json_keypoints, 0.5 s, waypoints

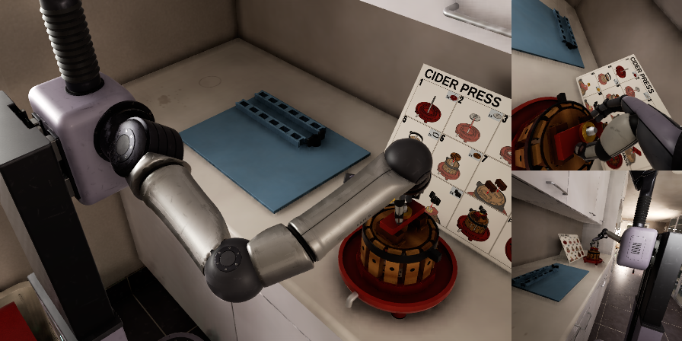R 398 -456 180, 2 -3 -100, 87 50 1, 46, tips 13 6 104, 20 65 105, 6 65 105, -9 34 54. Base. Camera -231 -888 868, 46 63 -63, 78 -63 -7
{"arm": {"points": [395.2, -452.6, 300.0, 369.4, -472.3, 179.8, 426.9, -439.3, 180.3], "thumb": [12.9, 6.4, 104.1], "index": [19.8, 65.5, 105.0], "middle": [5.8, 64.9, 105.2], "ring": [-8.5, 34.2, 54.4]}, "base": [0.0, 0.0, 0.000]}

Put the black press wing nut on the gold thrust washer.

{"arm": {"points": [419.4, -398.9, 318.7, 392.4, -410.2, 198.6, 450.3, -395.0, 199.0], "thumb": [12.8, 13.5, 104.4], "index": [19.8, 65.9, 105.1], "middle": [5.1, 65.9, 105.1], "ring": [-8.5, 34.0, 56.2]}, "base": [0.1, 0.0, 0.000]}
